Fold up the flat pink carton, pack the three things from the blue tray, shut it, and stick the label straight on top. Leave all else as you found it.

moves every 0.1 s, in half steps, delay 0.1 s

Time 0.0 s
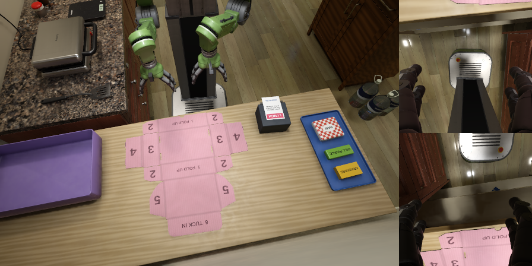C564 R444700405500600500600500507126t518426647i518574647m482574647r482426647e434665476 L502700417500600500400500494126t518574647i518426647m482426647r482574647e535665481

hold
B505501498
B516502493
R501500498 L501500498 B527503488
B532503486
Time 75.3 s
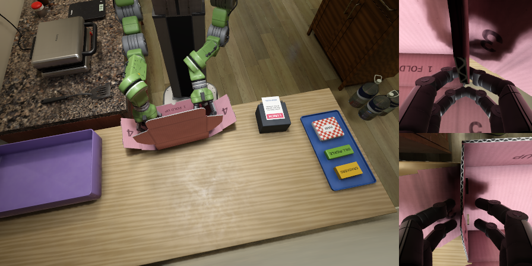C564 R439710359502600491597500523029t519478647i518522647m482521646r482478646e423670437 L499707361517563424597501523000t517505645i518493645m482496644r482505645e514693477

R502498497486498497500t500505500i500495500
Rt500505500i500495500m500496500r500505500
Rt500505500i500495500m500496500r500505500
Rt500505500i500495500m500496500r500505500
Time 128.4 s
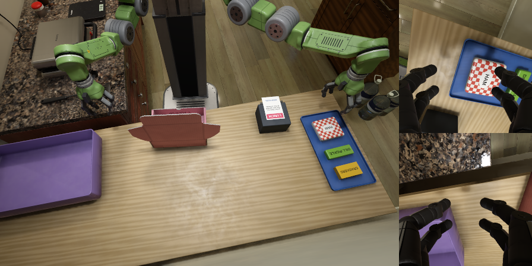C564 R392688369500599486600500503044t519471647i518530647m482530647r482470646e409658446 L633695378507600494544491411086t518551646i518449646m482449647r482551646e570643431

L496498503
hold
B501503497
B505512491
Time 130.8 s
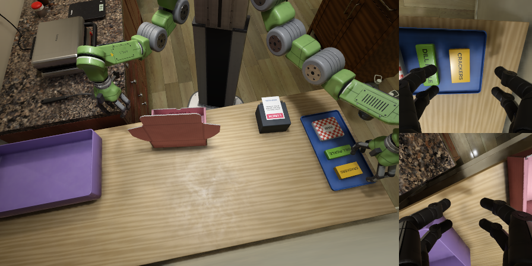C564 R407688368496599487597500476043t519471647i518530647m482530647r482470646e444658438 L641695311505600492519492402086t518551646i518449646m482449647r482551646e595643379

hold
L493536508500496500500t500494500i500505500m500504500r500495500
L491574509500494500500m500505500
L490586510500494500500i500505500m500505500r500494500
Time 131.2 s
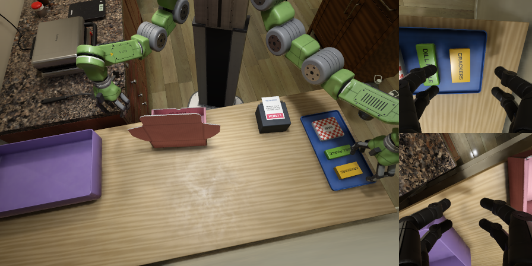C564 R407688369497599486597500476043t519471647i518530647m482530647r482470646e444658438 L641697311505600492520491402085t518550646i518450646m482449647r482551646e595645380

L492572507500494500500i500505500m500505500r500495500
L494562506i500505500m500505500r500495500
L497546505t500499500i500505500m500505500r500495500
L498526503t500498500i500505500m500505500r500495500
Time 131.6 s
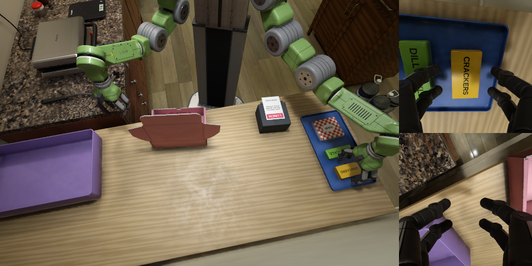C564 R407688368497599486597500476043t519471647i518530647m482530647r482470646e444658438 L639715312505600493523492403074t518545646i518456646m482455647r482544646e593654381

Lt500496500i500505500m500505500r500495500
Lt500495500i500505500m500505500r500495500
Lt500495500i500505500m500505500r500495500
Lt500495500i500505500m500505500r500495500
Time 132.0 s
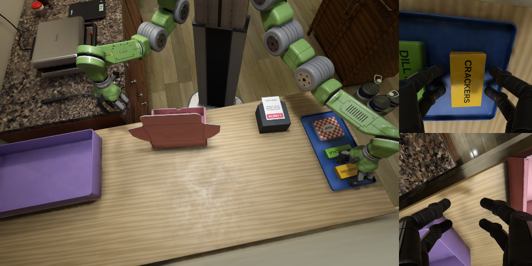C564 R407688368497599486597500476043t519471647i518530647m482530647r482470646e444658438 L639718313505600493523492403063t518541646i518462646m482462647r482538646e593655382

Lt500495500i500505500m500505500r500495500
Lt500495500i500505500m500505500r500495500
Lt500495500i500505500m500505500r500495500
Lt500495500i500505500m500505500r500495500
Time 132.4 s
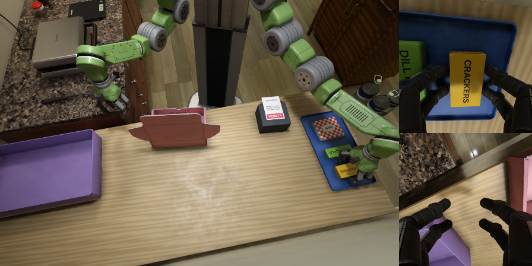C564 R407688368497599486597500476043t519471647i518530647m482530647r482470646e444658438 L639718313505600493523492403053t518536646i518467646m482467647r482533646e593655382

Lt500495500i500505500m500501500r500500501
Lt500499500i500502500m500502500r500498500
L498494503t500496499i500507498m500508498r500492498
L498480503t500492498i500512497m500513497r500486497
L499460502t500491498i500514497m500515497r500485497
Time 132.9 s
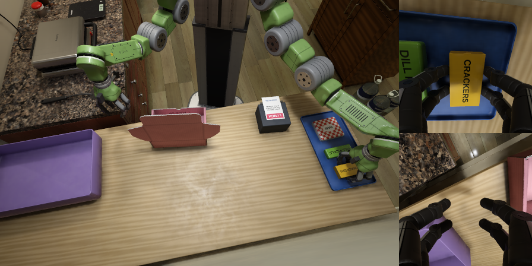C564 R407688368497599486597500476043t519471647i518530647m482530647r482470646e444658438 L639718313505600493523492403047t518533647i518470647m482469647r482532647e593655382

L499436502t500491498i500513497r500486497
L498420503m500513497
L498410503
L499412502
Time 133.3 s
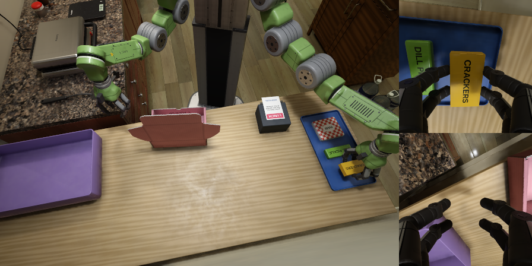C564 R407688368497599486597500476043t519471647i518530647m482530647r482470646e444658438 L639706313505600493523492403044t518531646i518471646m482470646r482530646e593651382

L499444502
L499478502
hold
hold
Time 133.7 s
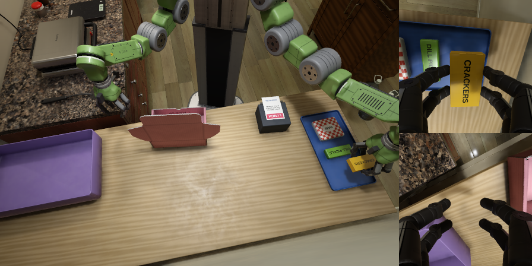C564 R407688368497599486597500476043t519471647i518530647m482530647r482470646e444658438 L639694313505600493523492403044t518531646i518471646m482470646r482530646e594645381

hold
hold
L497496505
hold
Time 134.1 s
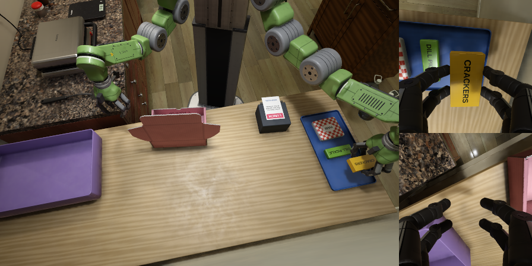C564 R407688368497599486597500476043t519471647i518530647m482530647r482470646e444658438 L639694313505600493523492403044t518531646i518471646m482470646r482530646e594645380

hold
L498498503
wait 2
L452496521497488501500
L404496540496476503500
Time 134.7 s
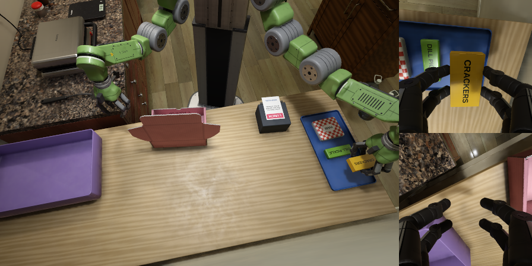C564 R407688368497599486597500476043t519471647i518530647m482530647r482470646e444658438 L638694313505600493524492403044t518531646i518471646m482470646r482530646e594645381

L382496551497470505500
L383492549496470507500
L383496549498470508500
L386498548498470508500
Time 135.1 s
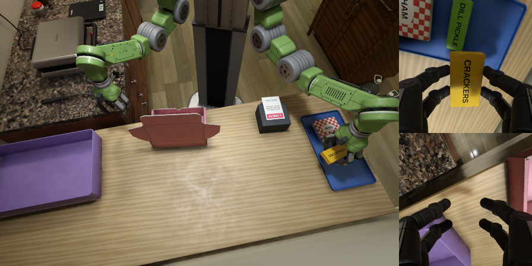C564 R407688368497599486597500476043t519471647i518530647m482530647r482470646e444658438 L611693324503599489547489412044t518531646i518471646m482470646r482530646e577659395

L387498546498470508500
L385498546498470508500
L385496546498472508500
L384496547498472508500
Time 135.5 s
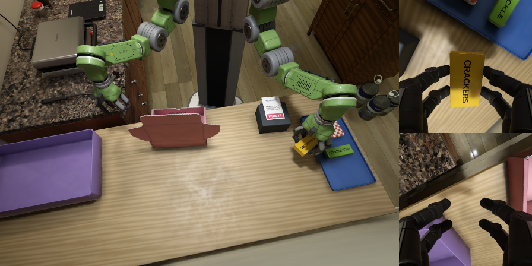C564 R407688368497599486597500476043t519471647i518530647m482530647r482470646e444658438 L590693332502599487563489423044t518531646i518471646m482470646r482530646e568664404

L384498547498470508500
L386498548498470508500
L386498548498470508500
L387498546498470508500
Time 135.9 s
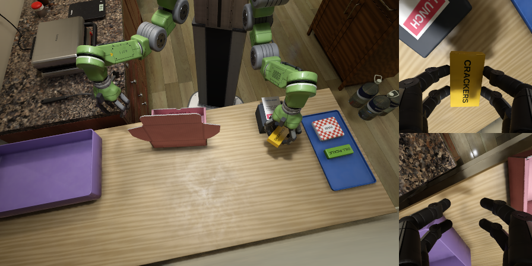C564 R407688368497599486597500476043t519471647i518530647m482530647r482470646e444658438 L565693342500599484579490439044t518531646i518471646m482470646r482530646e558669416

L384498547498470508500
Re498502499 L386498548498470508500e483494546
L387496546498472508500e488492537
L385496546498472508500e486500522
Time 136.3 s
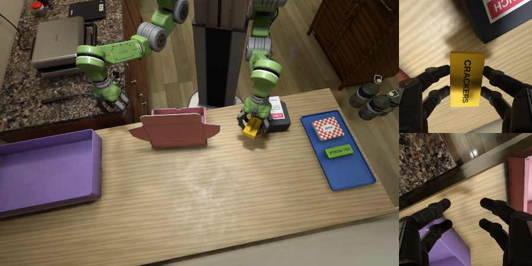C564 R407688368497599486597500476043t519471647i518530647m482530647r482470646e444658438 L538692352500598482592493461044t518531646i518471646m482470646r482530646e552670429

Re498504499 L383500540502472505500e484496505
L380502534504472505500
L379502524508472502500
L378506517512474500500
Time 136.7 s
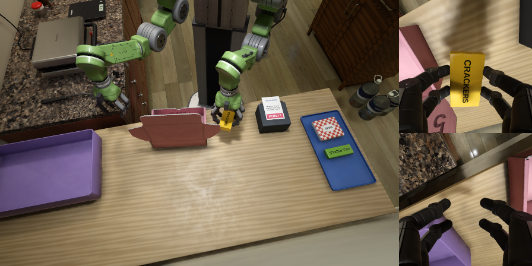C564 R407688368497599486597500476043t519471647i518530647m482530647r482470646e444659437 L516693359501599483597495478044t518531646i518471646m482470646r482530646e549669429

L378506509515474497500
L378506505518476496500
L377506502520476497500
L386506503518478496500
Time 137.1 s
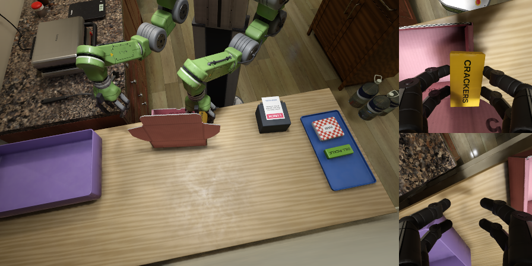C564 R407688368497599486597500476043t519471647i518530647m482530647r482470646e444659438 L490695360507600496600493496044t518531646i518471646m482470646r482530646e536660418

L428502501512486500500
L474498501
hold
hold
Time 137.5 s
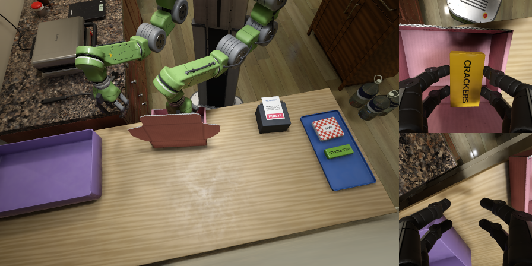C564 R406689368497599486597500476043t519471647i518530647m482530647r482470646e444659438 L477696360509600504600491504044t518531646i518471646m482470646r482530646e525654410

hold
hold
L500500500
L503502499
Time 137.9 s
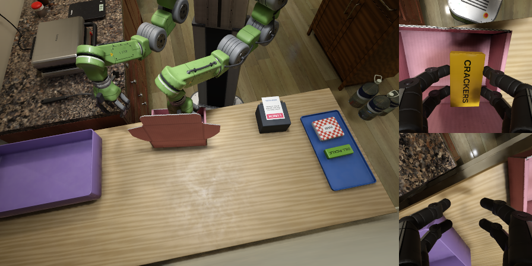C564 R407688368497599486597500476043t519471647i518530647m482530647r482470646e444659438 L477695361508600504600492504044t518531646i518471646m482470646r482530646e525655410

hold
L504498500
hold
hold
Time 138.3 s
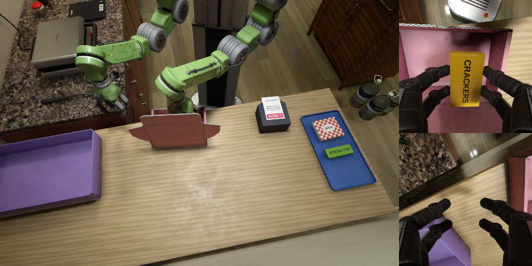C564 R407688368497599486597500476043t519471647i518530647m482530647r482470646e444659438 L477696360508600504600492504044t518531646i518471646m482470646r482530646e525655410

L502528501e500514500
L499558502e504526505
Re499500497 L499572502e503536504
L497568501497502501500
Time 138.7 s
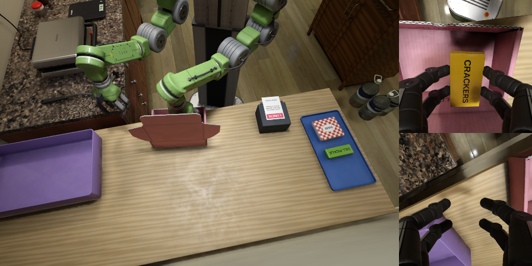C564 R407688368497599486597500476043t519471647i518530647m482530647r482470646e444659438 L477704360508600504600491504044t518531646i518471646m482470646r482530646e525658410

L499560502
L499548502
L502536501
L502524501
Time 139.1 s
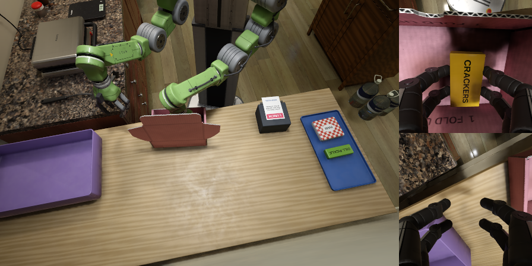C564 R407688368497599486597500476043t519471647i518530647m482530647r482470646e444659438 L476716360508600503600491503044t518531646i518471646m482470646r482530646e526666411

hold
hold
L503500502
hold
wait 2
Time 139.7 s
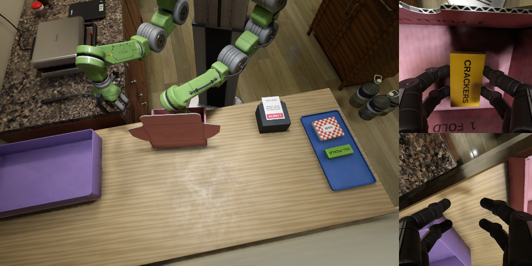C564 R407688368497599486597500476043t519471647i518530647m482530647r482470646e444659438 L476719360508600503600492503044t518531646i518471646m482470646r482530646e526668411

hold
hold
L503500502
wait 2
L503498502t500496500i500506499m500506499r500493499
L503490502t500501500i500501500m500501500r500499500
L502458501i500499500m500499500r500501500
L501426503t500501500i500498500m500499500r500501500
L501410503t500502500i500498500m500498500r500502500
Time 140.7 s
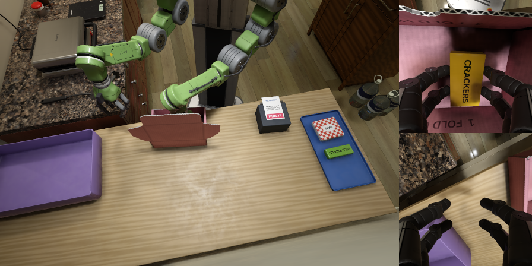C564 R407688368497599486597500476043t519471647i518530647m482530647r482470646e444659438 L477715360508600503600492503047t518533647i518470646m482469647r482532647e526666411

L508410502500502500500t500503500i500498500m500498500r500502500
Re499502497 L537424500496506503500t500509500i500490500m500490500r500509500e523442513
L571442501491514504500t500513500i500485500m500486500r500514500e549472532
Re502494501 L600466501485520506500i500486500m500487500e568518547
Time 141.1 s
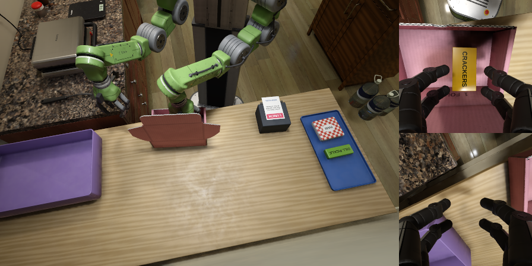C564 R406689368497599486597500476043t519471647i518530647m482530647r482470646e444659437 L479697360507600501600493501054t518537647i518467647m482466647r482535647e528655412

L618488502483522506500
L626494497481524505500
L624496492483524502500
L624498483487526499500
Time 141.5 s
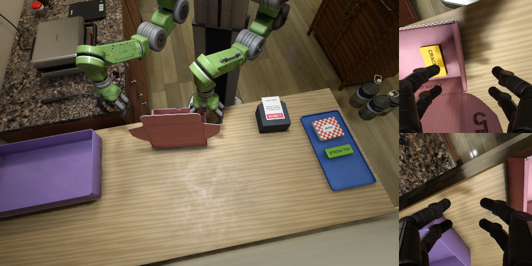C564 R407688369497599486597500476043t519471647i518530647m482530647r482470646e444658438 L502692359501599488599498486078t518547647i518453647m482453647r482547647e543660424

L620498474490526497500
L617500463493526492500
L615500454495526488500
L613502449498526487500
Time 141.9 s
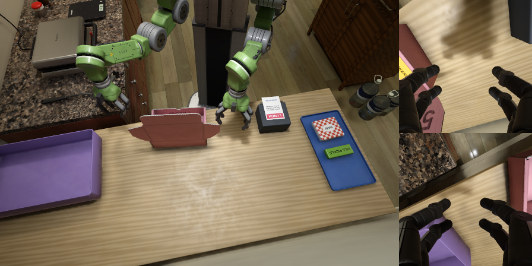C564 R407688368497599486597500476043t519471647i518530647m482530647r482470646e444658438 L531691352499598480593494465079t518547647i518453647m482453647r482547647e552663431

L613502446499526486500
L610500447499526486500
L612500448496526486500
L613500449496526486500
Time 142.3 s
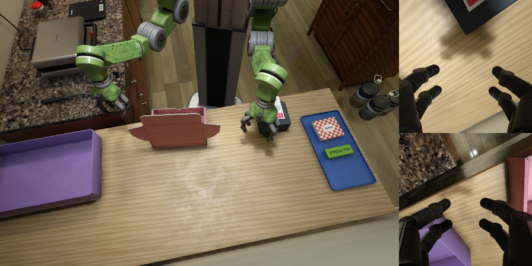C564 R407688368497599486597500476043t519471647i518530647m482530647r482470646e444658438 L551691342503598480585487449079t518547647i518453647m482453647r482547647e554662425

L614500452498528487500
L618502458501530489500
L619504468503530490500
L622506479506532494500
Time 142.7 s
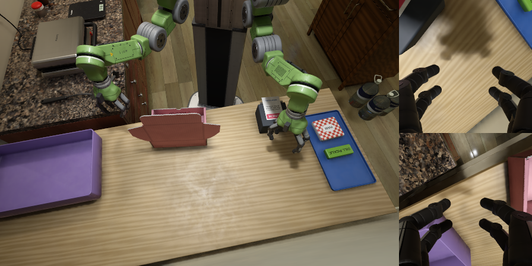C564 R407688368497599486597500476043t519471647i518530647m482530647r482470646e444658438 L576692332506598479572481433079t518547647i518453647m482453647r482547647e559659416

L624508492509534496500
L628508501513534498500
L626508509514534499500
L625508510513536501500
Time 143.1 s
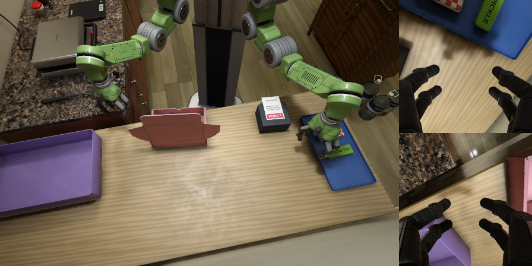C564 R407688368497599486597500476043t519471647i518530647m482530647r482470646e444658438 L602693330504599485552485416079t518547647i518453647m482453647r482547647e569654406

L623510510513536501500
L623510510514534499500
L616508510514532499500
L574502507508522498500
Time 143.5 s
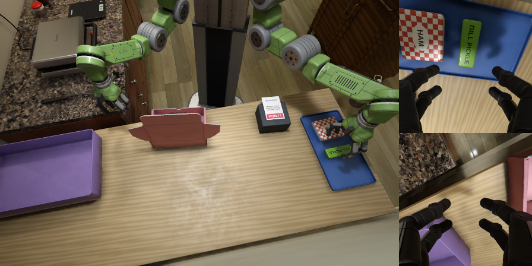C564 R407688368497599486597500476043t519471647i518530647m482530647r482470646e444658438 L628695332500600496529496404079t518547647i518453647m482453647r482547647e584646397

Le519512487
L503498504e503520495
Le502514497
L498498503500500500500
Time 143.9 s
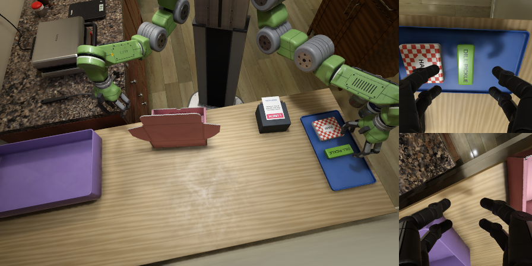C564 R407688368497599486597500476043t519471647i518530647m482530647r482470646e444659438 L637696333500600500520500402079t518547647i518453647m482453647r482547647e590644393

hold
L499506502t500496500i500503500m500503500r500498500
L496538500500498500500t500494500i500505500m500505500r500495500
L493570501500496500500i500505500
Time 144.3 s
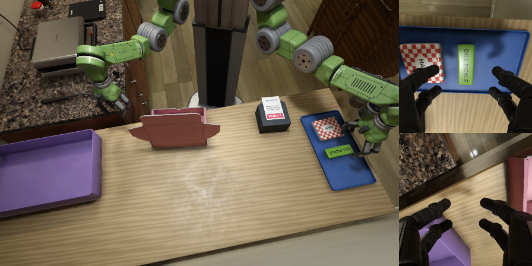C564 R407688368497599486597500476043t519471647i518530647m482530647r482470646e444659438 L637697333500600500520500402076t518546647i518454646m482454647r482546647e590646393

L493578501t500495500i500505500m500505500r500495500
L493570501t500495500i500505500m500505500r500495500
L495560502t500495500i500505500m500505500r500495500
L498548503t500495500i500505500m500505500r500495500
